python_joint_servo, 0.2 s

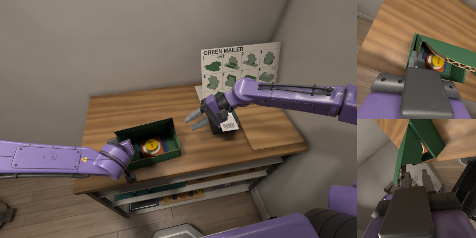R joints 114 63 50 110 -19 -48 50, 476 -139 977, 5 78 -62, -46 -53 -71, 30. L joints 107 38 53 131 -116 -88 146, 469 129 918, 66 7 -75, 18 -98 6, 2. Torso joints 768. Base. Head -12 52. Camera 124 -16 1477, 60 -13 -79, -21 -98 0
right.servo_j([1.981, 1.097, 0.872, 1.926, -0.329, -0.831, 0.877])
right.gripper.move(0.030)
left.servo_j([1.867, 0.664, 0.921, 2.295, -2.016, -1.530, 2.542])
left.gripper.move(0.002)
torso.move(0.768)
base.move(0.000, 0.000, 0.000)
head.move(-0.211, 0.908)

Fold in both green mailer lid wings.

right.servo_j([1.824, 1.089, 0.977, 1.802, -0.001, -0.988, 0.801])
left.servo_j([1.865, 0.669, 0.919, 2.299, -2.029, -1.527, 2.547])
left.gripper.move(0.000)
